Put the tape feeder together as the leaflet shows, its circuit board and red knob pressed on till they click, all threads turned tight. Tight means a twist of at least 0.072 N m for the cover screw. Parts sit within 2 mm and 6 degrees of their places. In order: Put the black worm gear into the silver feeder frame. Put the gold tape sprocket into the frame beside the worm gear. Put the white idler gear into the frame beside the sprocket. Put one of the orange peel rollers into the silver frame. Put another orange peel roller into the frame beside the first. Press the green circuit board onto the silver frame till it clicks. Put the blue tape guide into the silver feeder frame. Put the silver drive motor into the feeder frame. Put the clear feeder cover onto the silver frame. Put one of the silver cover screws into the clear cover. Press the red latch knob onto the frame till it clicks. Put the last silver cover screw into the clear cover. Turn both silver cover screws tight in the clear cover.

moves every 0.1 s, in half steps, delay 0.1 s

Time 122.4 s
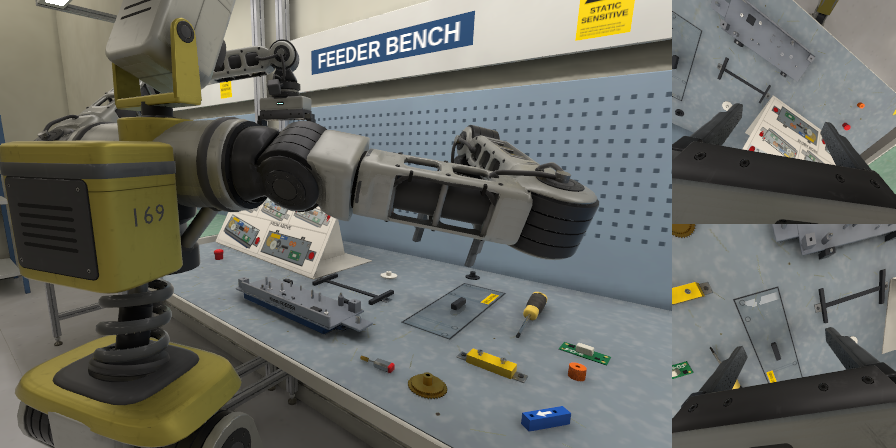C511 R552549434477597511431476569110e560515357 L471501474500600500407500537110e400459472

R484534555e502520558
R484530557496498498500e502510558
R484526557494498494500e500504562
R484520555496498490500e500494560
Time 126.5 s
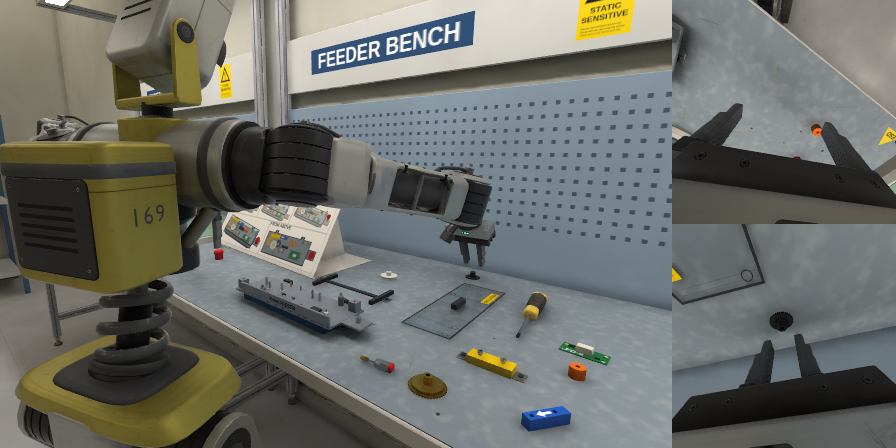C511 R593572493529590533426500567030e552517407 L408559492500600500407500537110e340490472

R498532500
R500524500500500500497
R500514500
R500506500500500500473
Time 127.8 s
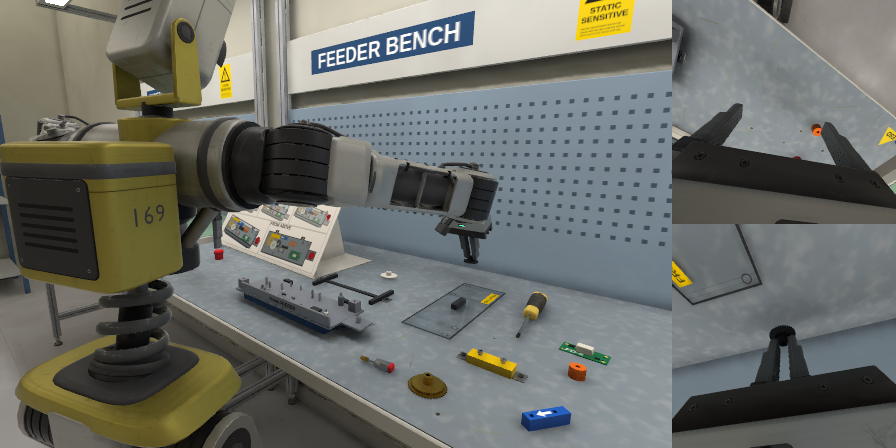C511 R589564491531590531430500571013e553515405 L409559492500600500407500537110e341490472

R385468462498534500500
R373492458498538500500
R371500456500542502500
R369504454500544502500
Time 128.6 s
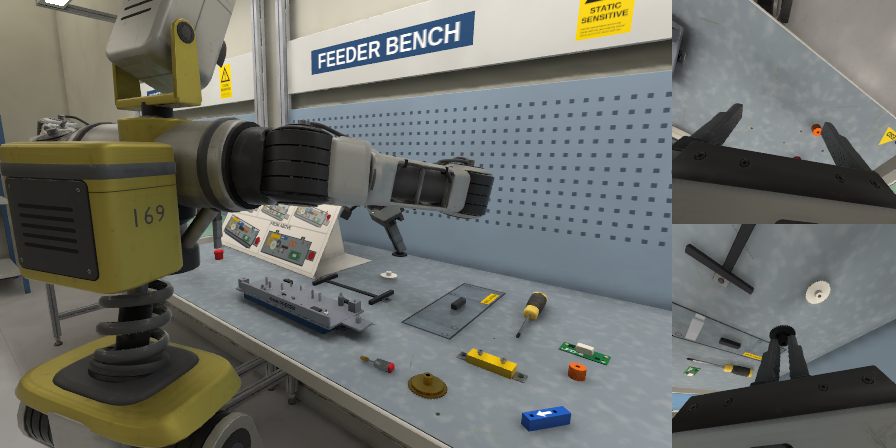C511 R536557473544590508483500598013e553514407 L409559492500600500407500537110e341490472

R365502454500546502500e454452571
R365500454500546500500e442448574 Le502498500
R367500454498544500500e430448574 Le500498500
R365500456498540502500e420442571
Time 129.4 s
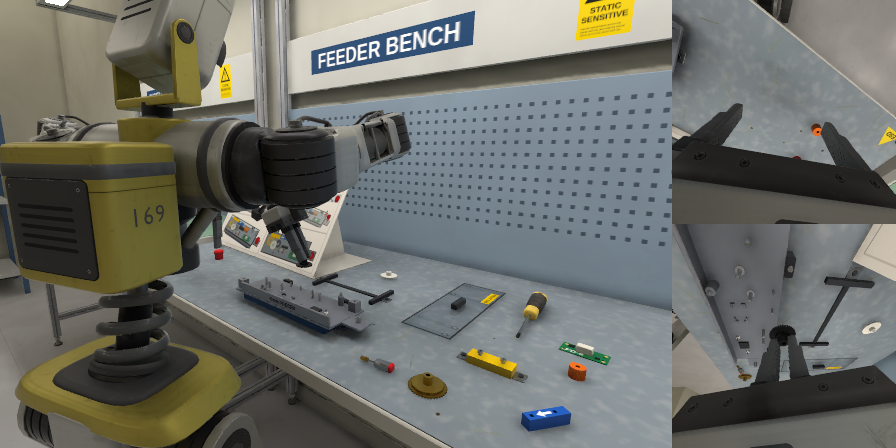C511 R479558454541590483540499591013e524491436 L408559492500600500407500537110e341490472

R454544485498506502500
R482532495
R494512498
hold
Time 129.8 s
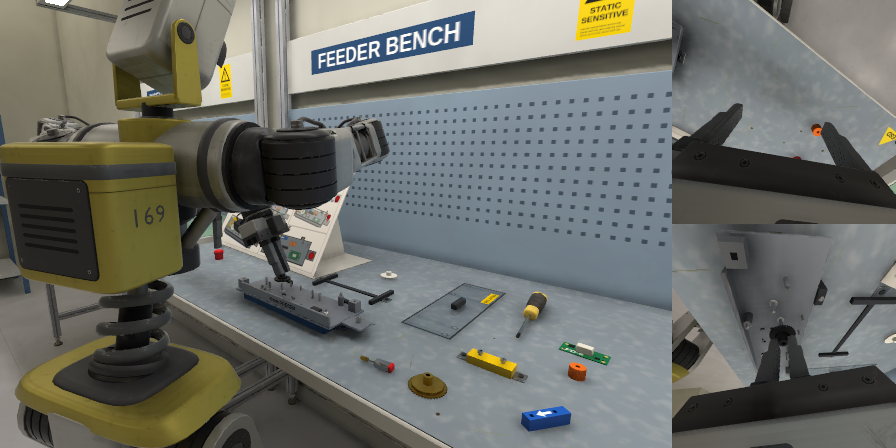C511 R470565451539590480545500589013e514493441 L409559492500600500407500537110e341490472

hold
R498504502502500500500
R498508500
R498508500
R500508500
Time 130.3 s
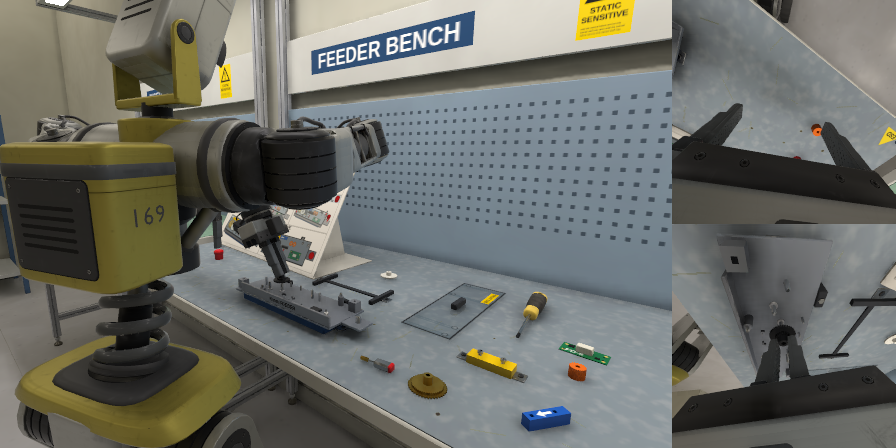C511 R469566451539590481545500589013e513494441 L408559492500600500407500537110e341490472

R500512500
R500518500
R500518500
R500516500
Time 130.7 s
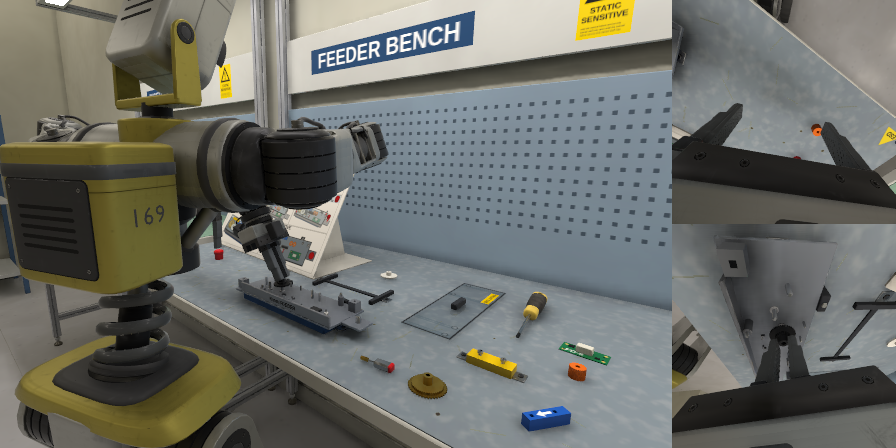C511 R469569451539590481545500589013e513496442 L408559492500600500407500537110e341490472

R500512500
R500510500
hold
R500502500
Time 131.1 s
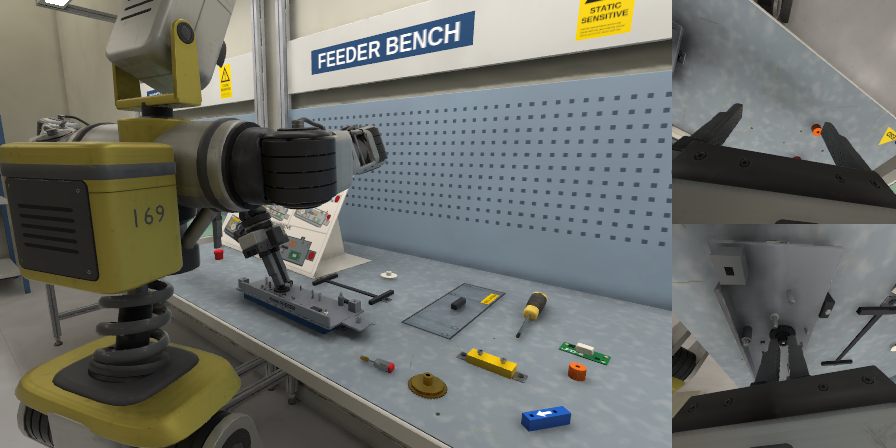C511 R469572451539590481545500589013e513497442 L408559492500600500407500537110e341490472

hold
hold
R500502500500500500510
hold
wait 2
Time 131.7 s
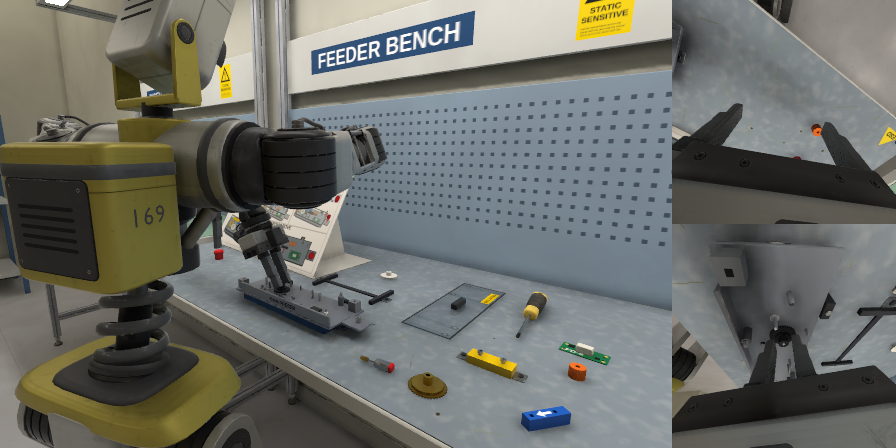C511 R469572451539590481545500589023e512497442 L408559492500600500407500537110e341490472

R500486500
R500462500
R496452502509500518500
R488460506523500545500
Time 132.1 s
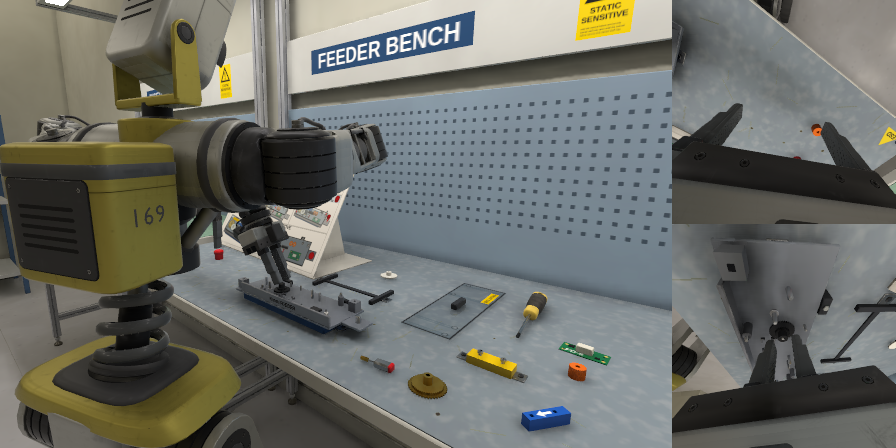C511 R469568451539590481545500589023e513495441 L408559492500600500407500537110e341490472

R488468506528500555500
R488474506523500547500
R490482504515500532500
hold
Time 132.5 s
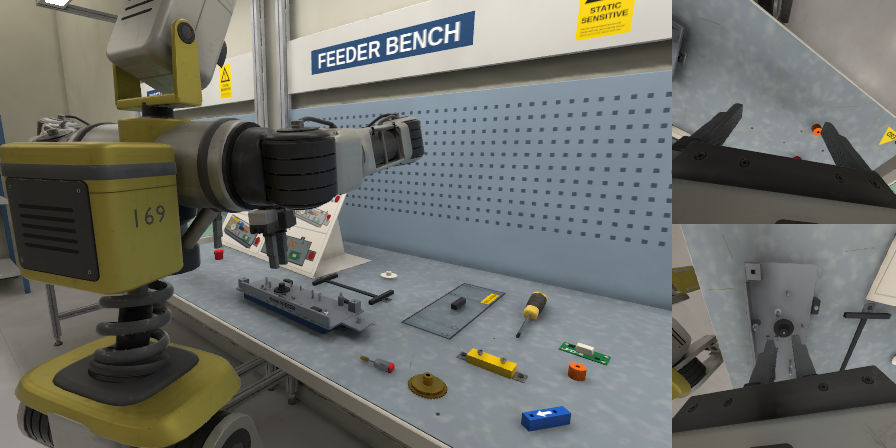C511 R467560452506600498545499589023e531493432 L409559492500600500407500537110e341490472

hold
hold
hold
B499500499
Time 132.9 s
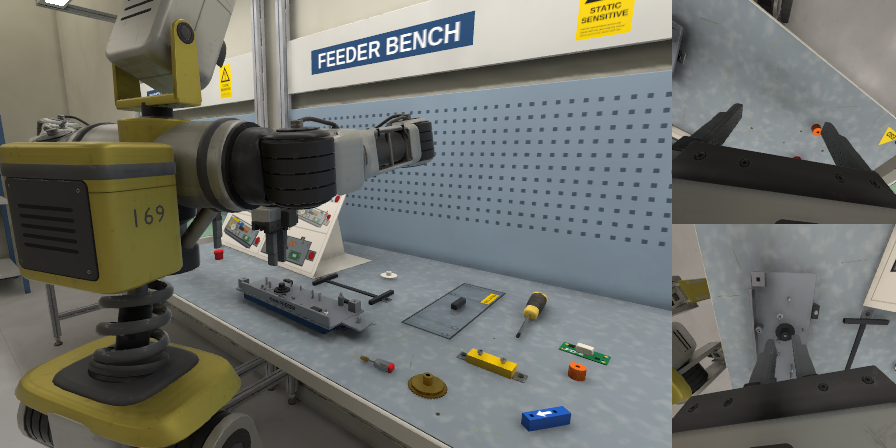C511 R466559453500600500545500589023e534494430 L408559492500600500407500537110e341490472

B494500489
B486500472
L502498498 B478501455
R502498496 B473501446
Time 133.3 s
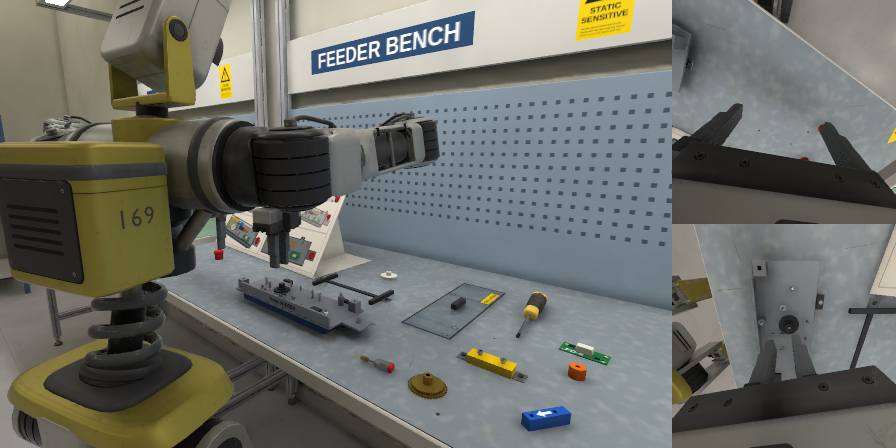C511 R469560447500600500550500587023e535494423 L413560489500600500409500542110e343490473

B473501446
B478501456
B486501473
hold
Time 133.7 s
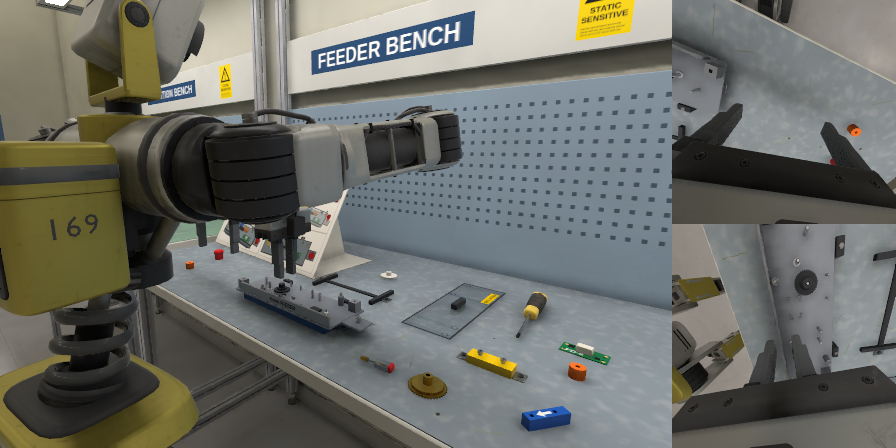C511 R474559430500600500562499578023e535494397 L425559481500600500417500555110e354490475

R498502504 L498502502
hold
R500500500
hold
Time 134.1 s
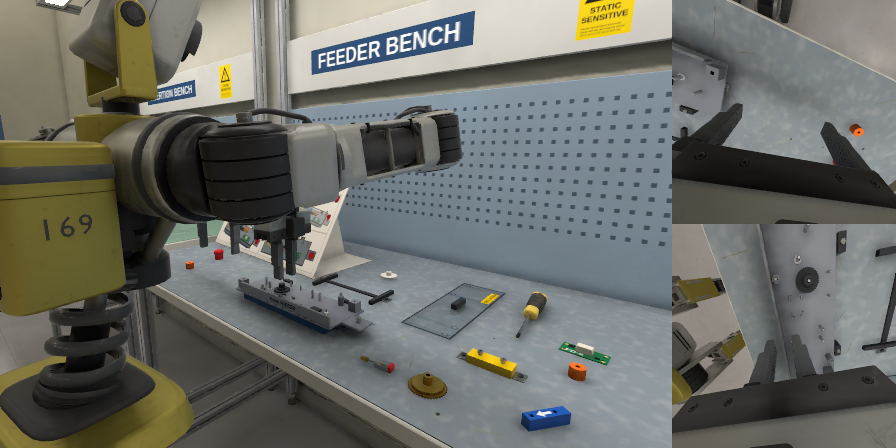C511 R474560431500600500563500578023e535494394 L425560481500600500417500555110e354490475

hold
hold
R521500479500506500500 L481500519500490500500
R547502457498516498500 L459502539500478500475
R572502432496530496500 L438502560500456500500
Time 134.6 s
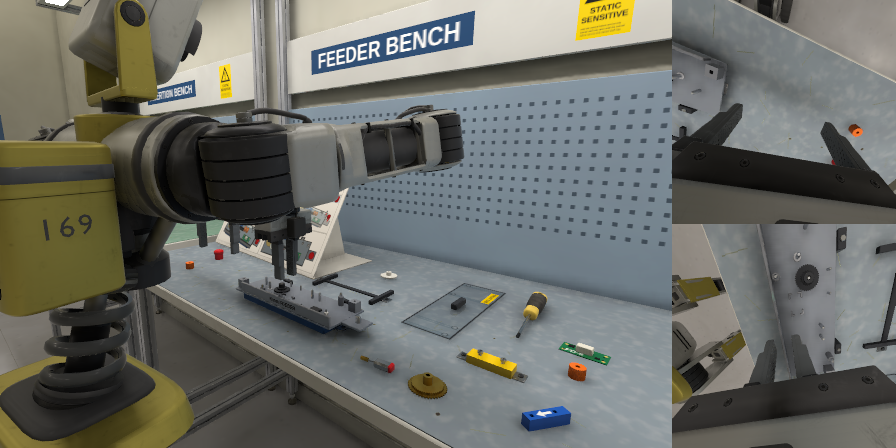C511 R475559429500600500564500577023e536493392 L423559482500600500415500553110e353491475

R589502415494542496503 L422504576500436500460
R597502407494552496500 L415504585500424500462
R599502403492560494503e544500361 L413508585500422500480
R601502401490564494500e527500351 L416524579500428502500
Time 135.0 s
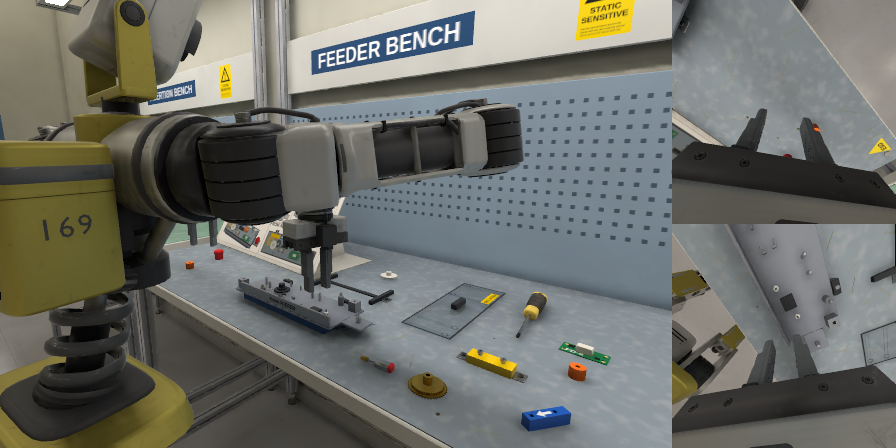C511 R494560412502600496584500554026e548494370 L408560498501600500401501512047e342495469

R599502401488564496500 L428544568500442502500
R599502403488562498500 L457554543502466500500e500506500
R599504403490558498500 L485552516502488500500
R595518407492550498500 L498530504
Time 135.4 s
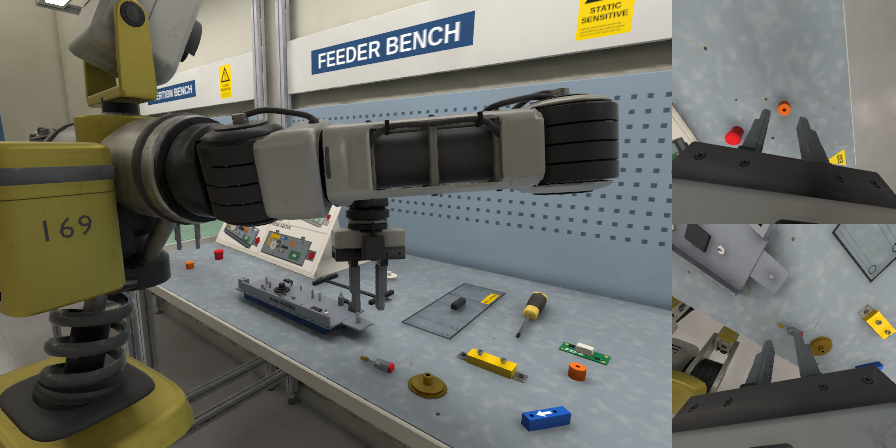C511 R515560390501599488600500510029e551497335 L393569512500600499405500470038e339498467

R583534417492540500500
R554550446494524500500
R525554477
R508536494498502498500
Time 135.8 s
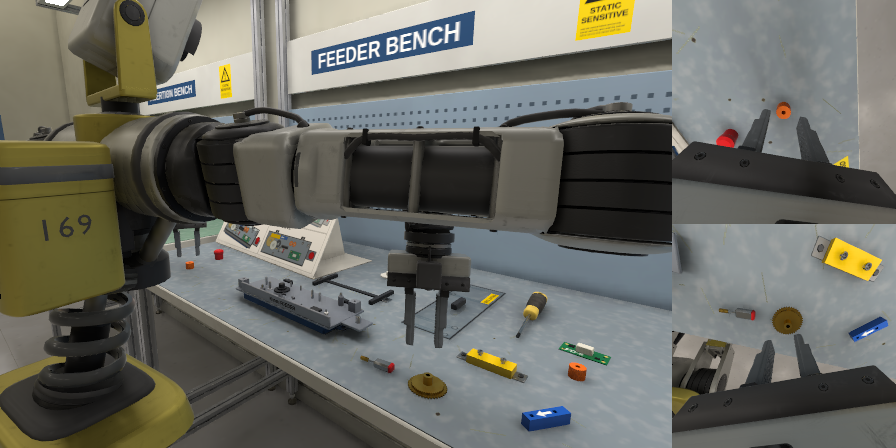C511 R532567374496599484598501480029e544503312 L392572512500600500405500469038e340498467

hold
hold
hold
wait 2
R502500502
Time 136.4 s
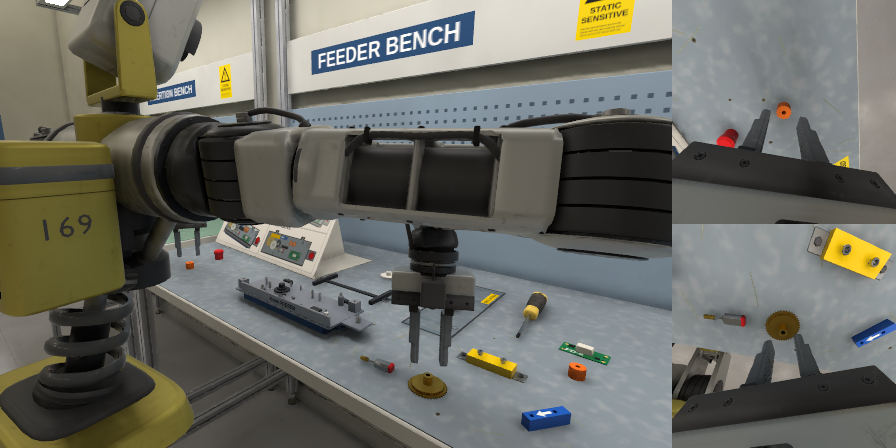C511 R533572373497599483598500479029e544503312 L392572512500600500405500469038e340498467

hold
hold
hold
R498516500
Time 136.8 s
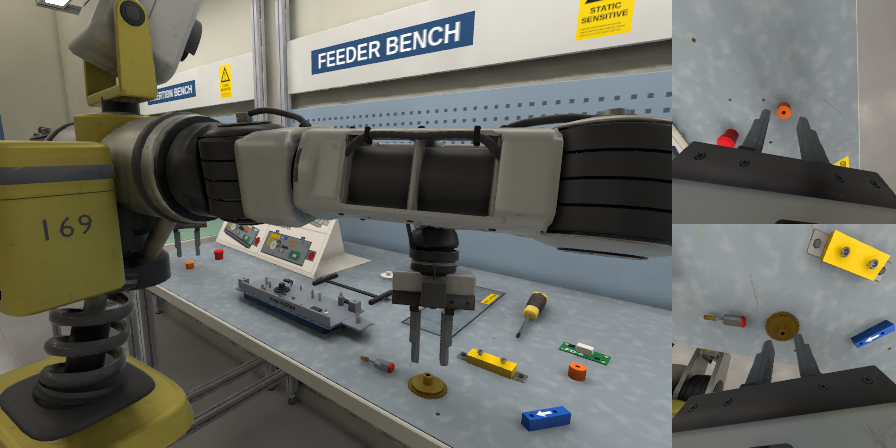C511 R533572373497599483598500479029e544503312 L392572512500600500405500469038e340498467

R498532500
R498536500
R500528500
R500518500
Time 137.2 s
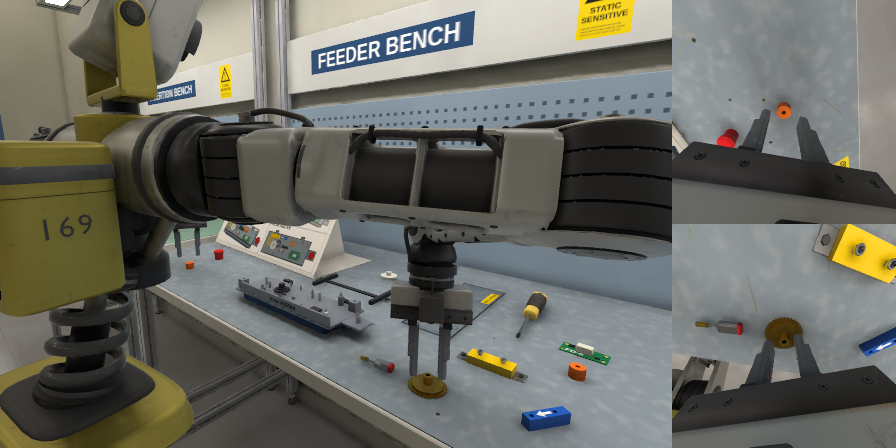C511 R532578373496598483598500479029e545503314 L392572512500600500405500469038e340498467

R500508500500500500471
hold
hold
hold
R500496500
